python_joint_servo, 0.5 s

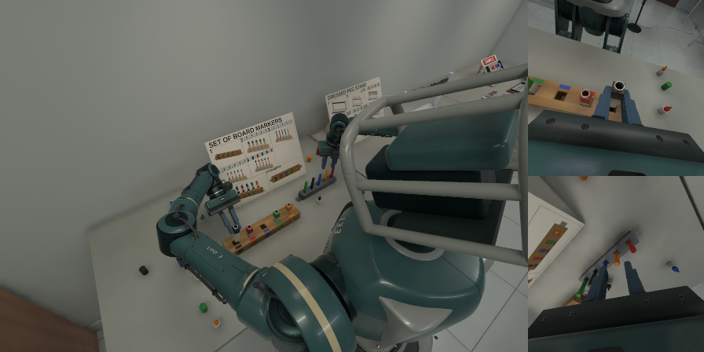R joints 93 60 -99 101 -90 84 -110, 462 -305 125, 0 0 -100, -48 -88 0, 30. L joints 85 24 -105 62 128 -116 -136, 407 176 119, -82 -2 -58, -4 100 4, 18. Torso joints 385. Base. Camera -17 331 811, 59 -38 -71, -54 -84 0
right.servo_j([1.630, 1.039, -1.729, 1.763, -1.566, 1.458, -1.924])
right.gripper.move(0.030)
left.servo_j([1.479, 0.426, -1.832, 1.088, 2.242, -2.016, -2.369])
left.gripper.move(0.018)
torso.move(0.385)
base.move(0.000, 0.000, 0.000)

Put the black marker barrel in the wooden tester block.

right.servo_j([1.634, 1.037, -1.743, 1.761, -1.566, 1.447, -1.925])
left.servo_j([1.489, 0.406, -1.904, 1.041, 2.260, -2.001, -2.465])
left.gripper.move(0.012)
torso.move(0.388)
